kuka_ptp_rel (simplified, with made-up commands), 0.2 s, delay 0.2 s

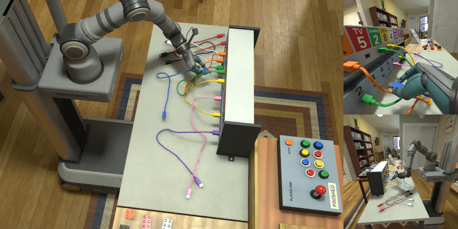R joints -12 53 24 105 81 -72 33, 525 104 103, 78 -1 -62, -1 -100 0, 4, tips 13 28 104, 13 51 105, 6 38 52. Torso joints 583. Base. Camera 491 -824 1262, -6 51 -86, 99 12 0

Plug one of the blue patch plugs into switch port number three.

PTP_REL {A1 0.11, A2 0.61, A3 -0.25, A4 -1.53, A5 -0.01, A6 0.47, A7 -0.99}
GRIP(0.0)
